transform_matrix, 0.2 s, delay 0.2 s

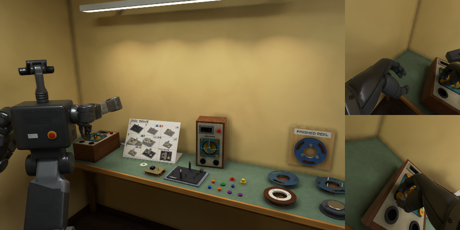R 465 -79 158, 0 0 -100, 92 -38 0, 20, tips 16 30 124, 24 64 126, 6 64 125, -10 43 56, -22 42 51. L 404 132 221, 25 -66 -71, -94 -35 0, 29, tips 15 -25 124, 24 -68 125, 6 -69 126, -10 -40 66, -21 -39 60. Base. Camera -1505 -610 836, 96 -7 -26, -8 -100 -2
right matrix: 0.384 0.924 -0.001 0.465 0.923 -0.384 -0.005 -0.079 -0.005 0.001 -1.000 0.158; gripper: 0.020; thumb: 0.016 0.030 0.124; index: 0.024 0.064 0.126; middle: 0.006 0.064 0.125; ring: -0.010 0.043 0.056; little: -0.022 0.042 0.051
left matrix: 0.246 -0.938 0.245 0.404 -0.662 -0.347 -0.664 0.132 0.708 0.001 -0.706 0.221; gripper: 0.029; thumb: 0.015 -0.025 0.124; index: 0.024 -0.068 0.125; middle: 0.006 -0.069 0.126; ring: -0.010 -0.040 0.066; little: -0.021 -0.039 0.060
base: 0.000 0.000 0.000

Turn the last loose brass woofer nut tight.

right matrix: -0.400 0.916 0.002 0.464 0.916 0.400 -0.002 -0.081 -0.002 0.001 -1.000 0.159; gripper: 0.028; thumb: 0.016 0.026 0.124; index: 0.023 0.069 0.126; middle: 0.007 0.069 0.125; ring: -0.010 0.040 0.063; little: -0.021 0.040 0.056
left matrix: 0.246 -0.938 0.246 0.403 -0.663 -0.347 -0.663 0.131 0.707 0.000 -0.707 0.221; thumb: 0.015 -0.024 0.124
